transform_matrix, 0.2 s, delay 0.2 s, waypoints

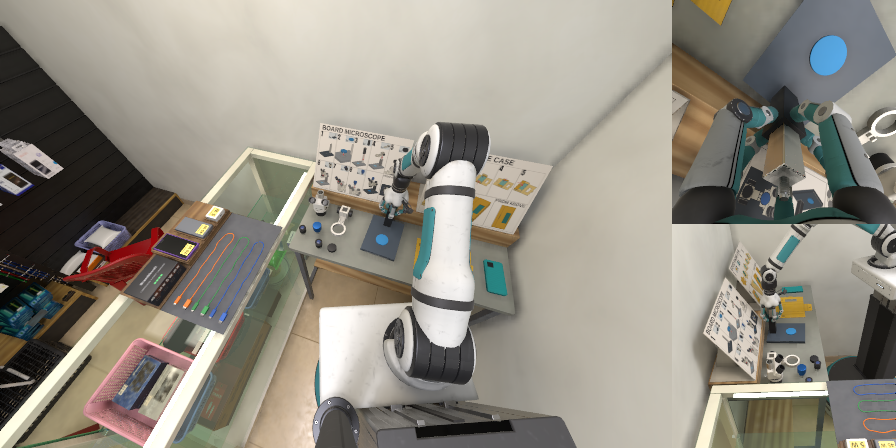R 635 -106 120, 2 -1 -100, 58 81 0, 34, tips 0 -25 146, 24 -8 146, 13 19 146, -16 22 146, -22 -7 146. Base. Camera 16 182 927, 57 -3 -82, -5 -100 0
matrix: -0.814 0.580 0.016 0.635 0.580 0.814 -0.006 -0.106 -0.017 0.004 -1.000 0.120; gripper: 0.034; thumb: 0.000 -0.025 0.146; index: 0.024 -0.008 0.146; middle: 0.013 0.019 0.146; ring: -0.016 0.022 0.146; little: -0.022 -0.007 0.146
base: 0.000 0.000 0.000

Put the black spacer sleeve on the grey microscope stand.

matrix: -0.814 0.580 0.017 0.635 0.580 0.814 -0.007 -0.106 -0.018 0.005 -1.000 0.120; gripper: 0.038; thumb: 0.000 -0.028 0.146; index: 0.025 -0.008 0.146; middle: 0.014 0.020 0.146; ring: -0.016 0.024 0.146; little: -0.023 -0.007 0.146
base: 0.000 -0.001 0.000
